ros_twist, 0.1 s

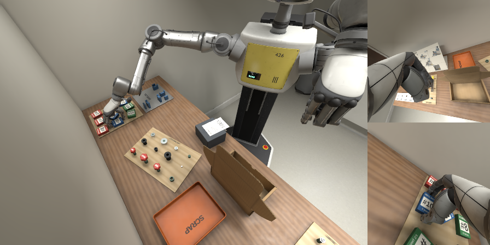R 587 -681 25, 0 0 -100, 87 -48 0, 57, tips 12 13 134, 26 87 135, 6 87 135, -11 43 72. L 613 131 442, 0 0 -100, -100 0 0, 0, tips 23 -48 86, 18 -52 135, 6 -47 80, -11 -44 72. Base. Camera 962 27 748, -55 -36 -75, -47 88 -8

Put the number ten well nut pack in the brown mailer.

right_twist: {linear: {x: 0.007, y: -0.002, z: 0.088}, angular: {x: 0.00, y: 0.00, z: 0.00}}
right_gripper: {position: 0.042}
right_thumb: {thumb_x: 0.005, thumb_y: 0.058, thumb_z: -0.005}
right_index: {index_x: 0.000, index_y: -0.024, index_z: -0.009}
right_middle: {middle_x: 0.000, middle_y: 0.000, middle_z: 0.000}
right_ring: {ring_x: 0.000, ring_y: 0.000, ring_z: -0.021}
left_twist: {linear: {x: 0.000, y: 0.000, z: 0.000}, angular: {x: 0.00, y: 0.00, z: 0.00}}
left_gripper: {position: 0.000}
left_thumb: {thumb_x: 0.000, thumb_y: 0.000, thumb_z: 0.000}
left_index: {index_x: 0.000, index_y: 0.000, index_z: 0.000}
left_middle: {middle_x: 0.000, middle_y: 0.000, middle_z: 0.000}
left_ring: {ring_x: 0.000, ring_y: 0.000, ring_z: 0.000}
cmd_vel: {linear: {x: 0.000, y: 0.000}, angular: {z: 0.00}}
